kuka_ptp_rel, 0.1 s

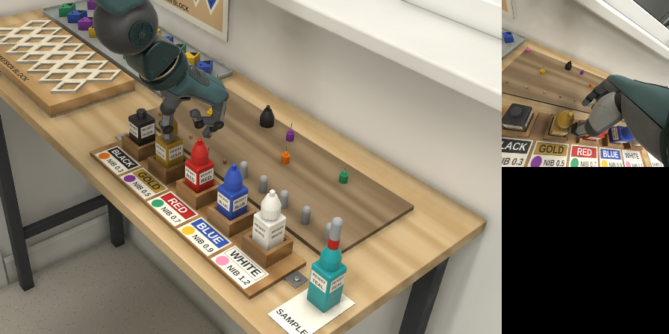R joints -6 51 113 -18 21, 588 80 91, -2 22 -98, 98 -20 -7, 31, tips 16 12 125, 15 72 126, 6 44 74. Torso joints 757. Camera 208 -632 606, 46 67 -58, 84 -53 6

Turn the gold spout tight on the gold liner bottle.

PTP_REL {A1 -0.92, A2 -0.28, A3 -1.05, A4 3.92, A5 -5.16}
GRIP(6.0)
SET_thumb({thumb_x -3.2, thumb_y 3.6, thumb_z -0.9})
